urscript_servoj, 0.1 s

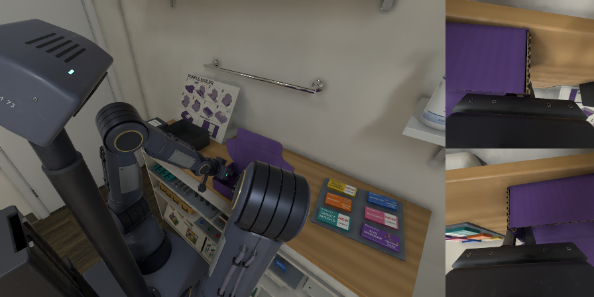R joints -35 20 -5 126 -90 33 102, 463 -82 819, 69 1 -72, -1 100 0, 15. L joints -78 37 -69 131 10 -7 11, 470 138 809, 74 4 -68, -5 100 1, 9. Torso joints 321. Base. Camera -38 -356 1433, 57 59 -58, 70 -71 -3
servoj([-0.6195, 0.3407, -0.0941, 2.2003, -1.5649, 0.5682, 1.7720]) # right
rq_move(221) # right
servoj([-1.3668, 0.6390, -1.2085, 2.2860, 0.1682, -0.1138, 0.1852]) # left
rq_move(234) # left
set_torso([0.321])
set_base([0.000, 0.000, 0.0000])

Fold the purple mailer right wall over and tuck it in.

servoj([-0.6300, 0.3611, -0.1147, 2.2257, -1.7687, 0.5846, 1.9693]) # right
rq_move(237) # right
servoj([-1.3443, 0.5950, -1.1828, 2.3063, 0.1329, -0.1533, 0.1596]) # left
rq_move(245) # left
set_base([0.000, 0.000, -0.0001])
